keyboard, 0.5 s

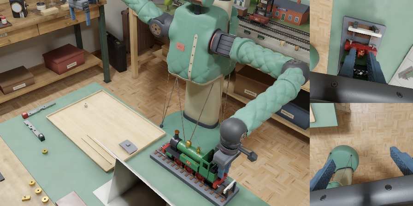R -405 717 1724, 0 100 0, -79 0 61, 110. L 259 926 815, -2 100 2, -71 0 -71, 23. Base. Camera 1047, 0 60 80, 100 -1 0

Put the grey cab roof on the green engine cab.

L> a58 r85 w38 e15
